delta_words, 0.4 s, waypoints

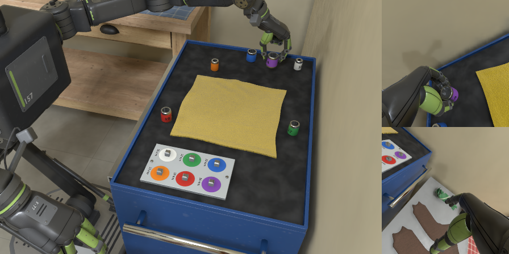R -213 608 327, 0 100 0, 96 0 -27, 96, tips 15 -12 123, 24 105 124, 6 106 125, -10 40 66, -21 39 60. L 258 645 984, 0 100 0, -100 0 1, 26, tips 15 -26 124, 24 -67 126, 6 -66 125, -9 -40 61, -20 -39 55. Base. Camera 1674, 0 70 72, 100 0 0

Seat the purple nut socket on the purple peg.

R left 1 down 1 near 1t500500500i499500500m500500500r500500500l500500500 L left 30 up 30 near 70 cw 6 close 16t503480494i498513496m499508497r499499496l500499497 B500499500
